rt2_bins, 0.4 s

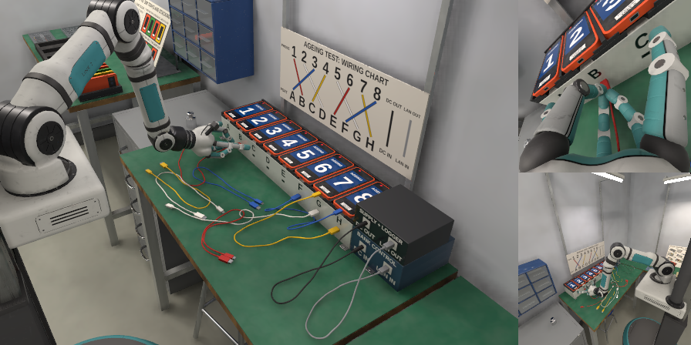R 653 277 51, 92 1 -38, -38 0 -92, 1, tips 0 -8 144, 93 -30 144, 6 6 145, -6 6 144, -93 -30 143. Base. Camera 37 -933 861, 42 71 -57, 85 -52 -1

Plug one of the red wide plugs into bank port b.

0 125 128 131 128 143 128 225 128 122 129 138 125 120 131 133 129 125 133 129 118 125 120 128 128 128
